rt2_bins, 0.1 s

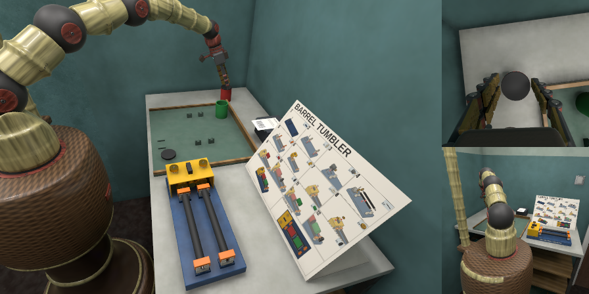R 726 567 99, 34 0 -94, 0 -100 0, 59. Base. Camera 461 -590 604, 17 77 -62, 98 -18 4

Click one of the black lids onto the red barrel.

0 128 128 128 128 128 128 123 128 128 128
